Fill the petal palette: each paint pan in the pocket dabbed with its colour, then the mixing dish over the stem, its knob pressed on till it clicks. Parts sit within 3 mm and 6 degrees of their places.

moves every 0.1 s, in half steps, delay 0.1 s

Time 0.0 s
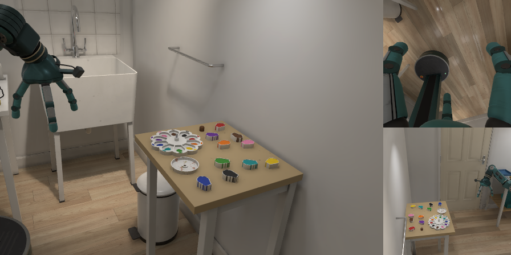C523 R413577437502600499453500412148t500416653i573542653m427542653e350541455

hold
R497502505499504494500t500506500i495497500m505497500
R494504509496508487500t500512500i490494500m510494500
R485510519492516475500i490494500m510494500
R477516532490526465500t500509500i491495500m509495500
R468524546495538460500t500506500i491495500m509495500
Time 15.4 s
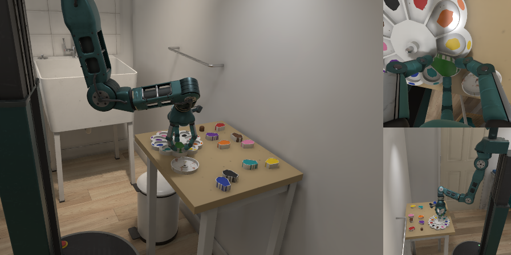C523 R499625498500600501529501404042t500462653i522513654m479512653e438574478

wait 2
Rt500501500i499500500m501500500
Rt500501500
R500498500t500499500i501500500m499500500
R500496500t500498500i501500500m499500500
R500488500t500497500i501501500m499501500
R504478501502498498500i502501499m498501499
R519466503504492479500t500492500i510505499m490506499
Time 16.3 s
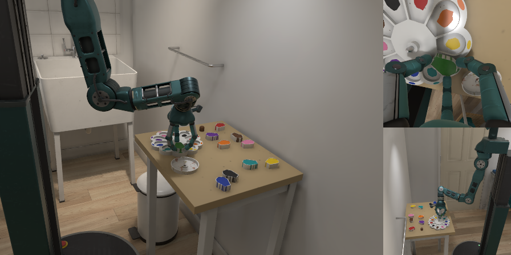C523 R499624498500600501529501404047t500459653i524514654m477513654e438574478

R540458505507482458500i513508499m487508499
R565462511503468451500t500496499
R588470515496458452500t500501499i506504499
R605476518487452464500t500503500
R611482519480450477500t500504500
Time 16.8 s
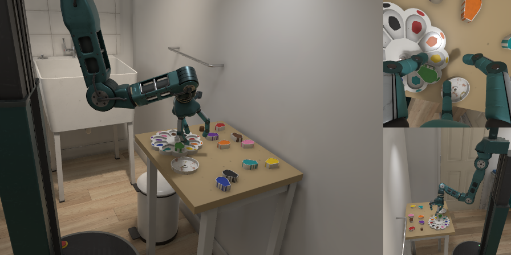C523 R513614500532594507548490413071t500453652i536521653m464521653e439574478

R611488517474446482500t500504500
R608494515473442485500
R601496510469438487500
R595494508466434490500
R584492501462428494500
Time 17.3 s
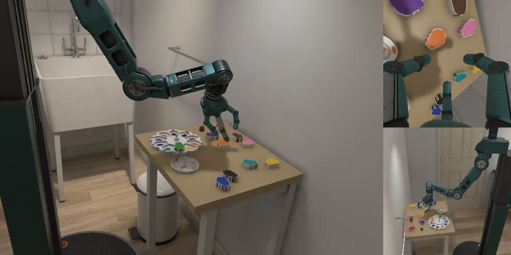C523 R543612504545589506580463453068t500458652i537521652m463521653e467564483

R573488497461424499500
R562484493462424501500
R553480491462424501500
R544478486462422501500
R538474485462420501500
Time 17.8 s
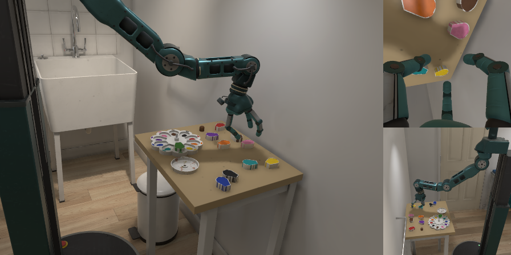C523 R562608503542590506586458528068t500458652i537521652m463521653e488544491

R534472484463422498500
R531470482463422498500
R529468481463422496500
R527466481465420496500
R523468480465420496500
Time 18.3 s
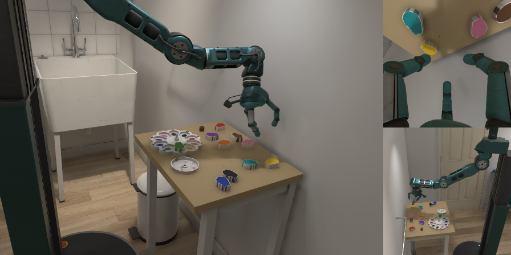C523 R571601499539592505547476585068t500458652i537521652m463521653e492538495

R523466480464422494500
R520466478464422494500
R520466478462422494500
R519470478462420494500
R519476478465420498500
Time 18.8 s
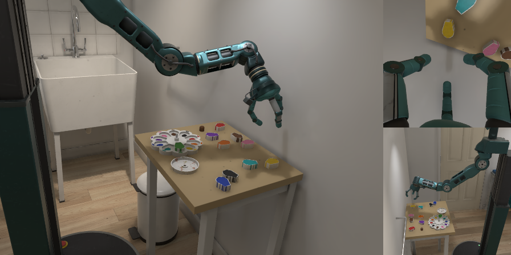C523 R578591493540592504468510594068t500458652i537521652m463521653e485548492

R519484480470424515500
R521488480473432533500
R520488484481444542500
R516488489488454545500
R509488492492468536500
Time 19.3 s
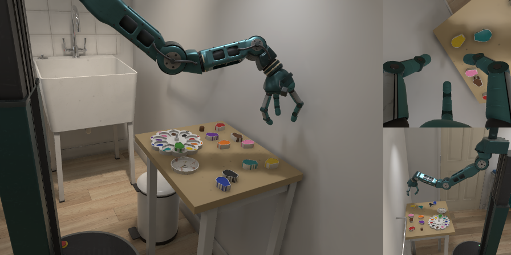C523 R582587488520598502415516551068t500458652i537521652m463521653e491542487

R503490495496482523500
R500498498500492512500
R500500500501496504500
hold
hold
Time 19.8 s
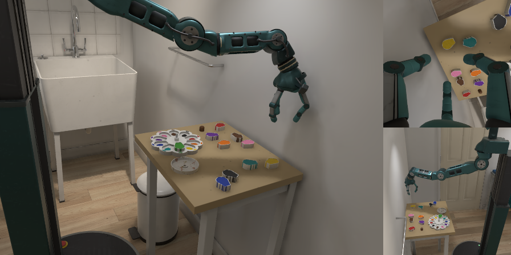C523 R583585487500600500406500535068t500458652i537521652m463521653e501525486

hold
hold
hold
R500506500
R500516500e500514500
R500528500e500532500
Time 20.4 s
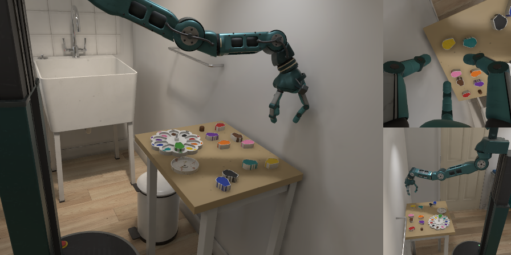C523 R583586487500600500406500535068t500458652i537521652m463521653e501525486

R500542500e500542500
R502550500e502540500
R500552500e502540500
R500544500e500540500
R500538500e500540500
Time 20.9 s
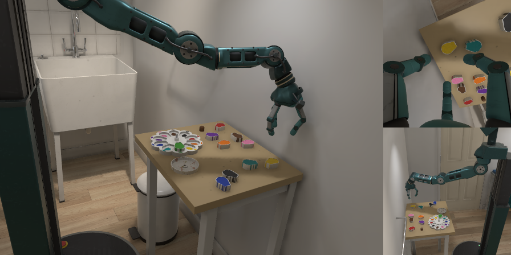C523 R583598487500600500406500535068t500458652i537521652m463521653e501535486

R500538500e500540500
R500538500e500540500
R500540500e500540500
R500540500e500540500
R500538500e500540500
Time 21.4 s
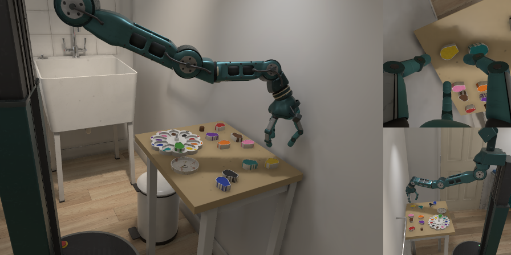C523 R583609487500600500406500535068t500458652i537521652m463521653e501546486

R500538500e500540500
R500538500e500540500
R500540500e500540500
R500538500e500540500
R500530500e500540500
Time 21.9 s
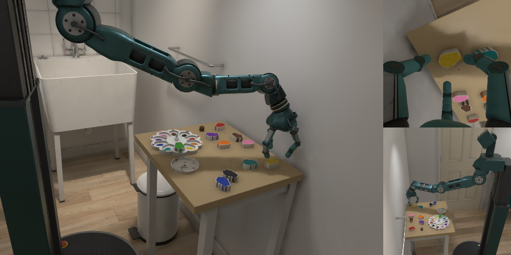C523 R583620487500600500406500535068t500458652i537521652m463521653e501557486

R500518500e500532500
hold
hold
hold
hold
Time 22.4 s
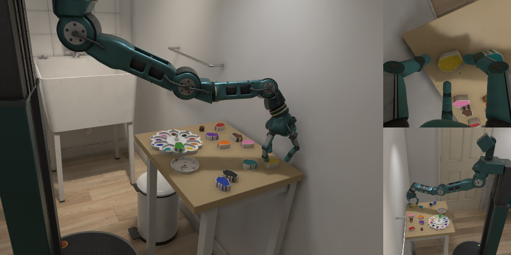C523 R583623487500600500406500535068t500458652i537521652m463521653e501563486

hold
R498510498
R494520499
R496524499
R498520500
R500510500
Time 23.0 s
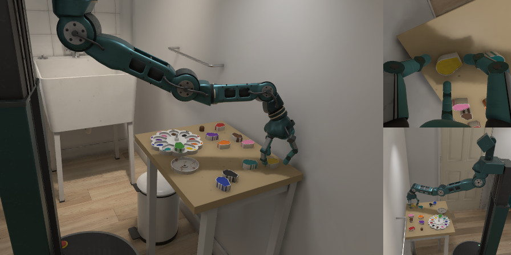C523 R582626487500600500406500535068t500458652i537521652m463521653e500564486

hold
hold
hold
Rt500519500i495497500m516491500
hold
Rm514492500
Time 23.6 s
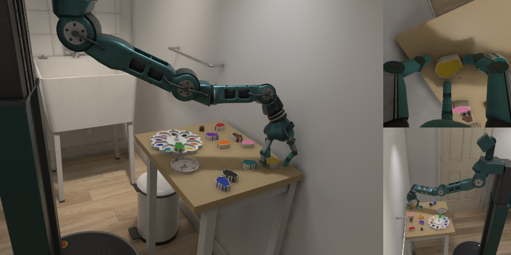C523 R582627487500600500406500535064t500461652i536521652m465520653e501564486

hold
Rt500504500i498499500m506496499
Rt500506499i496498500m509495498
Rt500508498i495497499m512493496
Rt500509497i494496499m514492494
Rt500510497i493496499m515491493
Rt500510496i492495498m517490492
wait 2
R500498500
R500492500e498494500
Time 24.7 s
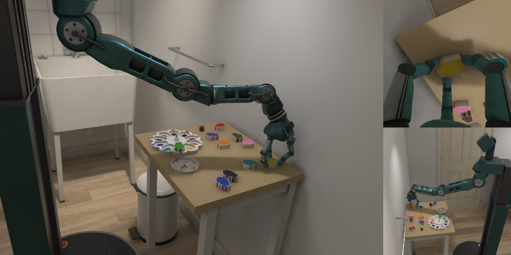C523 R582627487500600500406500535042t500476653i533519653m478513653e501564486

R500480500e498482500
R500468500e500468500
R500458500e498462500
R500450500e498462500
R500450500e498464500
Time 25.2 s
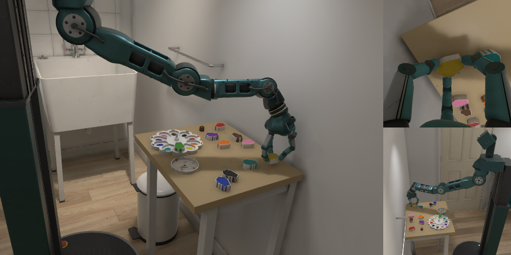C523 R582621487500600500406500535042t500476653i533519653m478513653e500558486

R498460500e498464500
R500464500e500460500
R500462500e500460500
R500460500e500462500
R500462500e500462500
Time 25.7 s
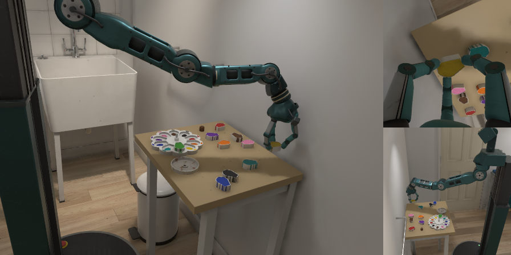C523 R582609487500600500406500535042t500476653i533519653m478513653e500548486

R500464500e500462500
R500462500e500462500
R500462500e500462500
R500462500e500462500
R500464500e500462500
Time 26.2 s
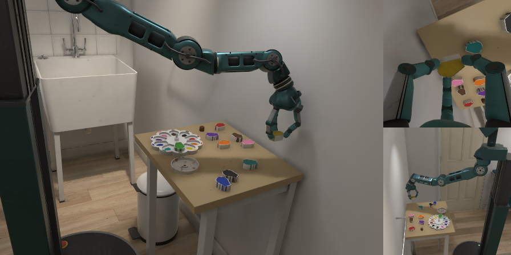C523 R582599487500600500406500535042t500476653i533519653m478513653e500538486

R500460500e498462500
R500462500e498462500
R500462500e500462500
R498466500e500464500
R500462500e500462500
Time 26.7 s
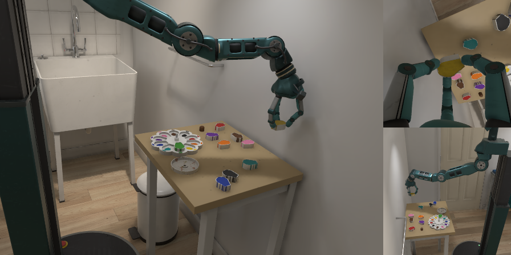C523 R582589487500600500406500535042t500476653i533519653m478513653e500528486

R500462500e500462500
R500462500e500462500
R500462500e498462500
R500464500e500462500
R500472500e500462500
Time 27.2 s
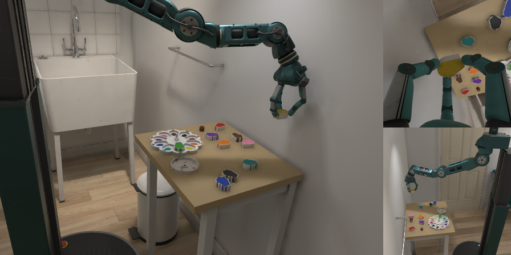C523 R582579487500600500406500535042t500476653i533519653m478513653e500518486

R500482500e500470500
Re498484500
hold
R500500500
hold
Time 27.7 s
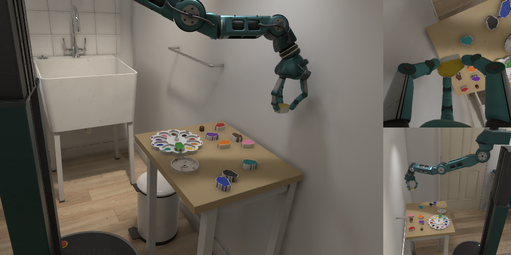C523 R582575486500600500406500535042t500476653i533519653m478513653e500512486

hold
R496502501501502494500
R488504502502504487500
R476508504502510477500
R471508507503514469500
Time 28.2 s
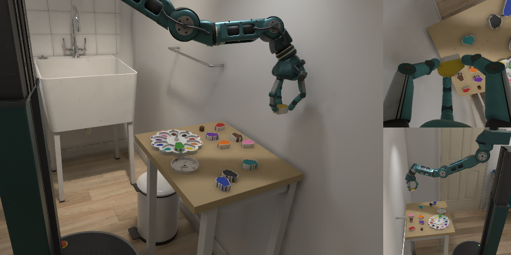C523 R581576487506600501407506537042t500476653i533519653m478513653e497519485

R455510510507522462500
R441506511511530457500
R423516514514538465500
R412532518521544480500
R407546523524548496500
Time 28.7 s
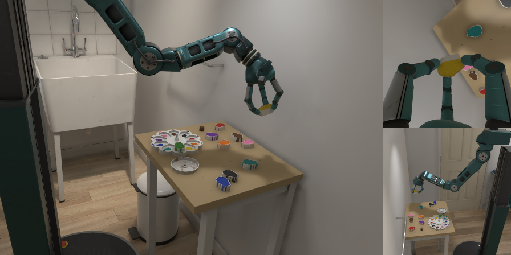C523 R566579490539592504426529561042t500476653i533519653m478513653e471546486

R405552523523550504500
R403554523524552508500
R402554521524552510500
R402554521524552510500
R402554521524552510500
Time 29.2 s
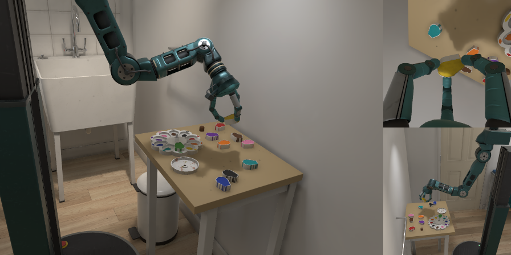C523 R541593496538592506462509592042t500476653i533519653m478513653e453555487

R402556521521552513500
R407556523519550517500
R414562521516546523500
R424570518509542529500
R446566514503532530500
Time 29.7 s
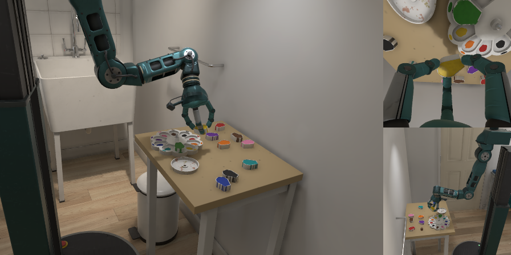C523 R516608501528596507507491599042t500476653i533519653m478513653e442558486

R467552510499520527500
R483532505499510518500
R494516503499504508500
hold
R500500500
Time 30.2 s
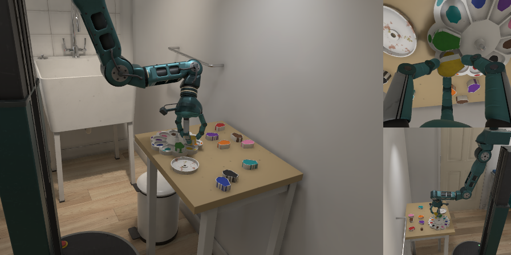C523 R509619503513599504522494597042t500476653i533519653m478513653e446557489

hold
hold
R500502500500500502500
R500506500499498508500
R502508502499498514500
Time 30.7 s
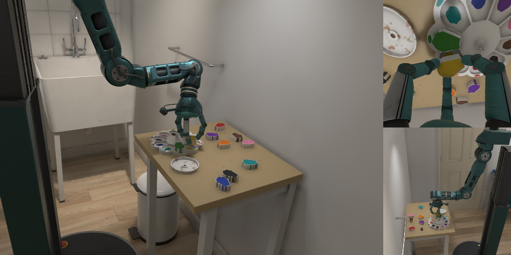C523 R508619503512599504522494597042t500476653i533519653m478513653e446557489

R502510502497498517500
R502510502498498513500
R500510502500498510500
R500510502499498508500
R500510500
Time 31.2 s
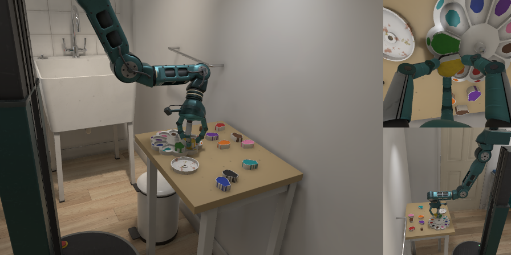C523 R509622504499600502520498598042t500476653i533519653m478513653e453554491

R500508500
R500508500
R500508500
R500506500
R500508500
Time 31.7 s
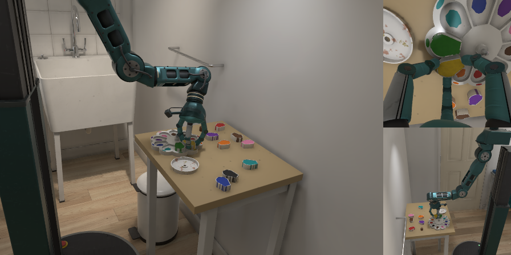C523 R509624504498600502520498598042t500476653i533519653m478513653e454554492

hold
R500502500
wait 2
Rt500501500i499500500m501500500
Rt500499500
R500498500i501500500m499500500
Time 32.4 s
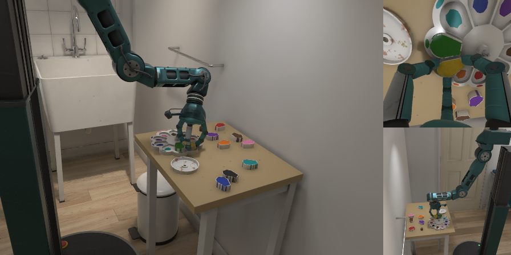C523 R509625504499600502520498598044t500475653i534520653m477513654e454554492

R500494500t500499500i501501500m499500500
R500488500t500498500i502501500m499501500
R502480502500500498500t500497500i502501500m498501500
R509462506503494483500t500489499i507504499m491505499
R519442513507486468500t500485499i510506499m487507498
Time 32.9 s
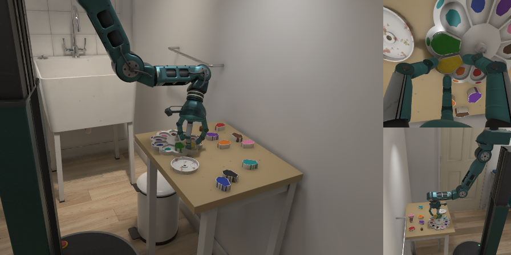C523 R509621504500600502520498598049t500472653i536521653m475514654e454554492

R532424523507476458500i508504499
R548416532506468454500i503502500
R566420541500460464500i499499500
R578428549492454477500i497498500m499500500
R586432552487450486500i496498500
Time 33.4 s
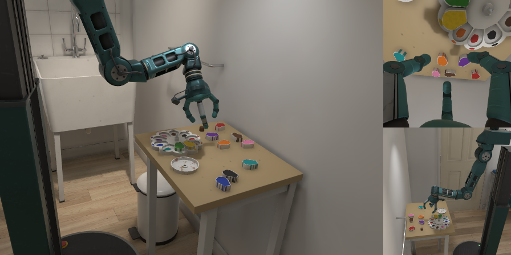C523 R522601512532594511489492599073t500457652i543525652m463521652e445557490

R586434552486450488500i496498500
R584432550486452490500i496497500
R582434550484452493500i496498500
R580446549481454509500
R575460546476458527500
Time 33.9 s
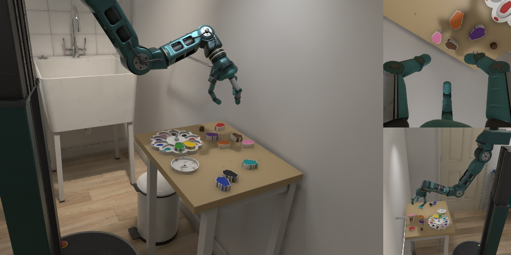C523 R545584526533594513446507584069t500457652i538522652m463521652e460550499

R563472535478466536500
R545482526480476538500
R527488515485486529500
R514490508491490518500
R502496502497496509500
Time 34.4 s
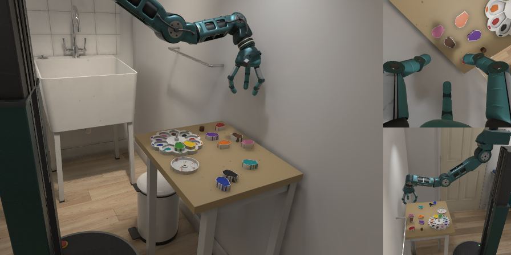C523 R558578533502600500426501567069t500457652i537521652m463521652e484524512

R500500500
R500504500500500500500
hold
hold
hold
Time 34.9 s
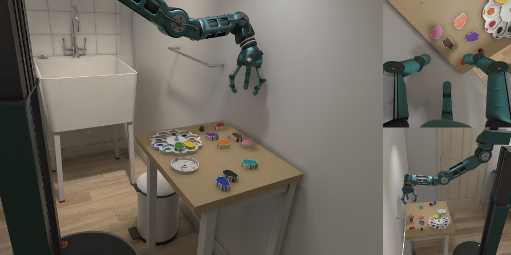C523 R558578533500600500425500566069t500457652i537521652m463521652e487520513

hold
R498506500
R500516500e500514500
R500528500e500528500
R500538500e500538500
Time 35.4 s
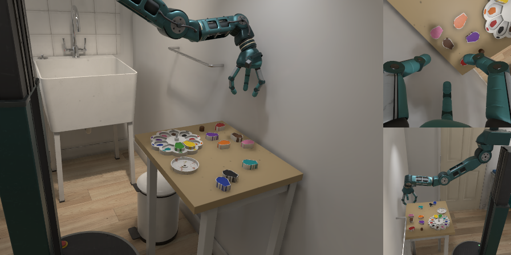C523 R558580533500600500425500566069t500457652i537521652m463521652e487521513

R500546500e500538500
R500548500e502538500
R500542500e502538500
R500538500e502538500
R500536500e500538500
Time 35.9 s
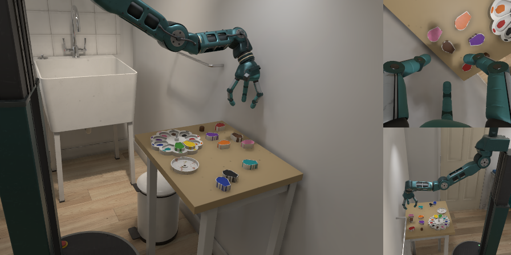C523 R558592533500600500425500566069t500457652i537521652m463521652e487531513

R500536500e500538500
R500536500e500538500
R500536500e500538500
R500538500e502538500
R500538500e502538500
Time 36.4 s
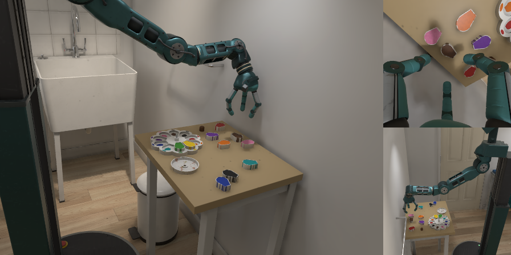C523 R558602533500600500425500566069t500457652i537521652m463521652e487542513

R500538500e500538500
R500536500e500538500
R500536500e500538500
R500536500e500538500
R500538500e500538500
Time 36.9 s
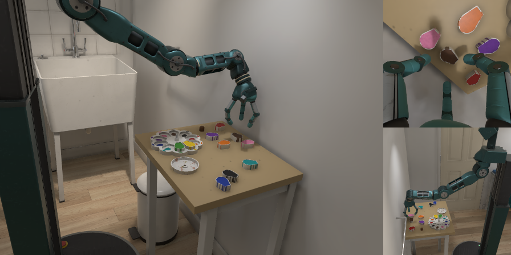C523 R558612533500600500425500566069t500457652i537521652m463521652e487552513

R500538500e500538500
R500538500e500538500
R500534500e500538500
R500524500e500538500
R500512500e500524500
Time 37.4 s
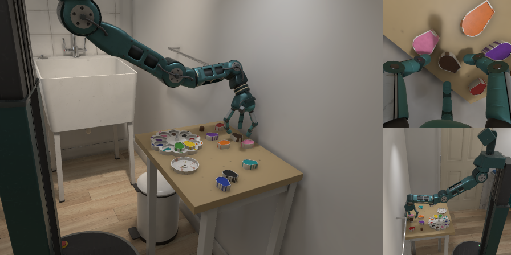C523 R558622533500600500425500566069t500457652i537521652m463521652e487562513

hold
hold
hold
hold
Rt500510500i493496500m505497500
hold
